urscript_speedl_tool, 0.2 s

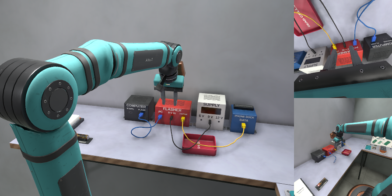R 94 390 983, 8 94 33, -97 0 24, 36. Camera 543, 0 36 93, 100 0 0

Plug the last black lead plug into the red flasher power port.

halt
